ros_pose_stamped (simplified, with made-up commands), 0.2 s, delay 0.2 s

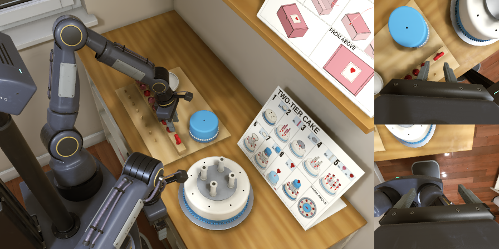R 200 -200 333, 0 0 -100, 0 -100 0, 110. L 447 182 146, 13 -13 -98, -68 -74 1, 36. Base. Camera 95 -614 1238, 28 55 -78, 88 -47 -1
right_pose: {position: {x: 0.2000, y: -0.1997, z: 0.3326}, orientation: {x: -1.000, y: 0.000, z: -0.001, w: 0.001}}
right_gripper: {position: 0.1100}
left_pose: {position: {x: 0.4466, y: 0.1819, z: 0.1464}, orientation: {x: 0.928, y: -0.361, z: 0.087, w: 0.037}}
left_gripper: {position: 0.0357}
base: {forward: 0.0000, left: 0.0000, turn_left: 0.000}

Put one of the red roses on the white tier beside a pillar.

right_pose: {position: {x: 0.2003, y: -0.1993, z: 0.3326}, orientation: {x: -1.000, y: 0.000, z: 0.000, w: 0.000}}
left_pose: {position: {x: 0.4477, y: 0.2349, z: 0.0982}, orientation: {x: 0.919, y: -0.377, z: 0.106, w: 0.044}}
